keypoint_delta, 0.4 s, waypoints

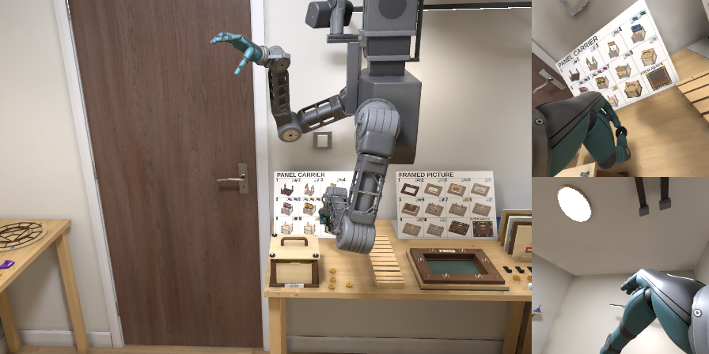R -125 157 1530, -61 34 -71, -48 -88 -1, 96, tips 15 -12 123, 21 106 124, 4 106 125, -13 107 122. L 234 868 1694, 1 100 1, 20 0 -98, 7, tips 18 -31 107, 18 -61 108, 6 -44 65, -10 -42 58. Base. Camera 992, -1 35 94, 100 3 0

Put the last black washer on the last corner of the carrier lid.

R501500499497500502499499502t500500500 L432470465495500507497500493t500498498i500505498m500500500r500500500 B500500500
